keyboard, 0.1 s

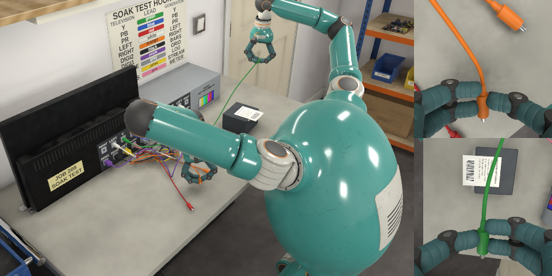R 209 660 1461, -1 100 1, -90 -1 45, 5, tips 0 -12 128, 12 10 130, -12 11 131. L -18 906 1036, 10 99 -7, 100 -10 0, 5, tips 0 12 129, 12 -9 129, -12 -11 130. Base. Camera 1785, 0 57 82, 100 -1 0

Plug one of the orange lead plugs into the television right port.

R> x5 L> a5 r1 s17 k1 x5
